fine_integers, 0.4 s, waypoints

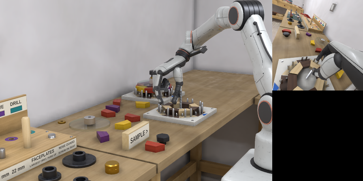R 568 -212 70, -12 23 -97, 61 79 11, 22, tips 22 37 176, 21 97 178, 9 62 105, -14 57 94, -30 56 85. Base. Camera -227 1308 503, 52 -83 -22, -85 -53 -1
56818,-21212,7002,-9310,-27922,-2658,2152,2171,3652,17622,2148,9678,17796,895,6189,10484,-1410,5669,9366,-3029,5554,8463,0,0,0

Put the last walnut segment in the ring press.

56736,-21008,4621,-9447,-27935,-2593,1204,2183,4224,17622,2184,8800,17798,878,6209,10518,-1418,5716,9335,-3050,5642,8383,-7,-17,1
